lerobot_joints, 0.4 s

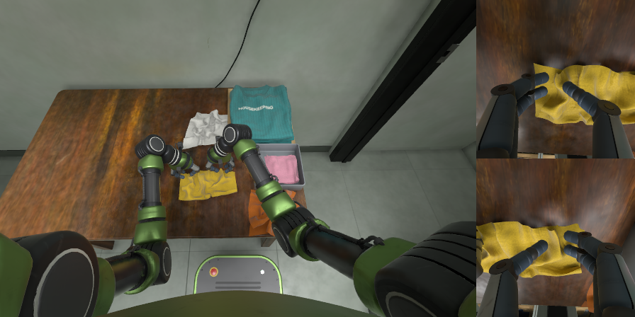R joints -27 18 79 38 -86 107, 512 70 49, 0 -1 -100, 19 -98 1, 22, tips 0 -20 144, 12 20 146, -12 19 146. L joints 9 3 97 41 -99 90, 495 213 39, 5 -1 -100, 4 -100 1, 20, tips 0 19 144, 12 -18 146, -12 -19 146. Torso joints 621. Base. Head 0 60. Camera 100 1 859, 50 0 -87, 0 -100 0
{"right_j1.pos": -26.7, "right_j2.pos": 18.0, "right_j3.pos": 79.5, "right_j4.pos": 37.8, "right_j5.pos": -85.9, "right_j6.pos": 106.9, "right_grip.pos": 18, "right_thumb_x.pos": 0.0, "right_thumb_y.pos": -19.9, "right_thumb_z.pos": 143.8, "right_index_x.pos": 11.5, "right_index_y.pos": 20.3, "right_index_z.pos": 145.7, "right_middle_x.pos": -11.5, "right_middle_y.pos": 19.2, "right_middle_z.pos": 145.7, "left_j1.pos": 9.1, "left_j2.pos": 3.3, "left_j3.pos": 96.8, "left_j4.pos": 41.3, "left_j5.pos": -99.5, "left_j6.pos": 89.7, "left_grip.pos": 16, "left_thumb_x.pos": 0.0, "left_thumb_y.pos": 18.8, "left_thumb_z.pos": 144.0, "left_index_x.pos": 11.5, "left_index_y.pos": -18.0, "left_index_z.pos": 145.6, "left_middle_x.pos": -11.5, "left_middle_y.pos": -18.8, "left_middle_z.pos": 145.7, "t1.pos": 620.5, "forward.pos": 0.0, "left.pos": 0.0, "turn_left.pos": 0.0, "pan.pos": 0.0, "tilt.pos": 60.1}

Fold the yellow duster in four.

{"right_j1.pos": -27.1, "right_j2.pos": 18.1, "right_j3.pos": 75.0, "right_j4.pos": 38.4, "right_j5.pos": -84.0, "right_j6.pos": 102.3, "right_grip.pos": 21, "right_thumb_x.pos": 0.0, "right_thumb_y.pos": -22.9, "right_thumb_z.pos": 145.8, "right_index_x.pos": 11.5, "right_index_y.pos": 21.3, "right_index_z.pos": 146.7, "right_middle_x.pos": -11.5, "right_middle_y.pos": 21.2, "right_middle_z.pos": 146.7, "left_j1.pos": 8.5, "left_j2.pos": 4.1, "left_j3.pos": 92.9, "left_j4.pos": 40.3, "left_j5.pos": -98.1, "left_j6.pos": 89.0, "left_grip.pos": 19, "left_thumb_x.pos": 0.0, "left_thumb_y.pos": 20.8, "left_thumb_z.pos": 145.0, "left_index_x.pos": 11.5, "left_index_y.pos": -19.3, "left_index_z.pos": 145.9, "left_middle_x.pos": -11.5, "left_middle_y.pos": -20.3, "left_middle_z.pos": 146.0, "t1.pos": 620.5, "forward.pos": 0.0, "left.pos": -0.2, "turn_left.pos": 0.0, "pan.pos": 0.1, "tilt.pos": 60.1}
